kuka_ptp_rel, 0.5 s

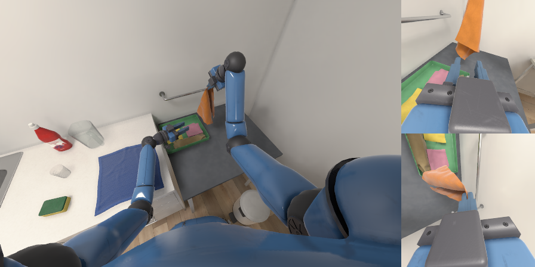R joints 1 47 100 15 -109 -107, 710 -172 1231, 60 23 -77, 68 35 64, 2. L joints -4 16 83 77 -59 -76, 639 -12 1024, 47 -87 -11, -88 -47 -1, 36. Torso joints 711. Base. Head -10 52. Camera 105 -13 1630, 60 -11 -79, -17 -98 0

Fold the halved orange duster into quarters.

R: PTP_REL {A1 1.58, A2 0.50, A3 -3.05, A4 7.72, A5 -0.02, A6 -7.82}
R: GRIP(0.5)
L: PTP_REL {A1 1.18, A2 4.18, A3 -6.31, A4 2.56, A5 -6.30, A6 -3.39}
